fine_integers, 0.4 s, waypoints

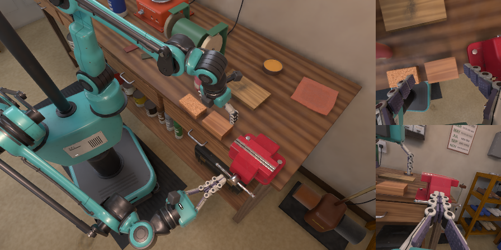R 635 350 87, -6 100 0, 100 6 0, 0. L 431 495 97, -6 25 -97, 97 22 0, 112. Camera 779 168 730, -47 27 -84, 52 85 -2
63507,34988,8732,-11669,-12354,-11698,0,43104,49453,9671,-18240,-22919,-2411,11201

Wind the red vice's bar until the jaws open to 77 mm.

63413,35846,8732,-11671,-12355,-11699,0,43254,49469,8062,-18241,-22918,-2415,11199
